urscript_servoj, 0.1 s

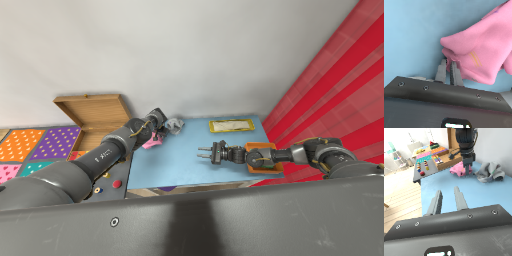R joints 39 42 -104 97 16 13 41, 396 -74 156, 27 92 -28, 96 -29 0, 29. L joints 58 -8 -143 14 -42 26 -65, 596 174 14, 4 4 -100, 43 90 6, 11. Torso joints 916. Base. Head -5 57. Camera 119 -6 839, 54 -5 -84, -9 -100 0
servoj([0.6841, 0.7400, -1.8153, 1.6864, 0.2745, 0.2285, 0.7167]) # right
rq_move(188) # right
servoj([1.0207, -0.1408, -2.4892, 0.2437, -0.7290, 0.4495, -1.1322]) # left
rq_move(230) # left
set_torso([0.916])
set_base([0.000, 0.000, 0.0000])
set_head([-0.0856, 0.9953])

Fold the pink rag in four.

servoj([0.6853, 0.7390, -1.8148, 1.6849, 0.2732, 0.2284, 0.7186]) # right
servoj([1.0168, -0.1367, -2.5479, 0.2402, -0.6895, 0.4878, -1.0874]) # left
rq_move(241) # left
set_base([0.000, 0.000, -0.0003])
set_head([-0.0830, 0.9956])
